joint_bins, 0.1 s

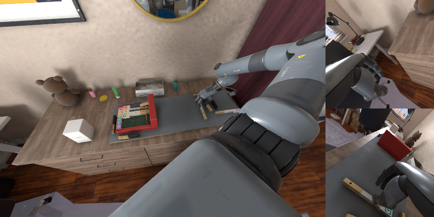R joints -5 111 -40 89 166 -53 -111, 327 -576 74, 0 0 -100, 50 87 0, 23, tips 16 27 124, 25 66 124, 6 66 125, -13 40 67. L joints -35 71 16 127 40 -58 56, 439 453 175, 1 -1 -100, -90 -43 -1, 23, tips 17 -27 124, 25 -67 125, 6 -67 125, -14 -68 121. Torso joints 699. Base. Head -38 52. Camera 110 -81 649, 49 -36 -79, -61 -79 -2

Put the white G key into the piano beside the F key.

127 128 128 128 129 129 127 59 128 128 128 128 128 128 128 128 128 128 128 128 128 128 128 128 128 128 128 62 128 128 128 128 128 128 128 128 128 128 128 128 128 128 128 128 128 128
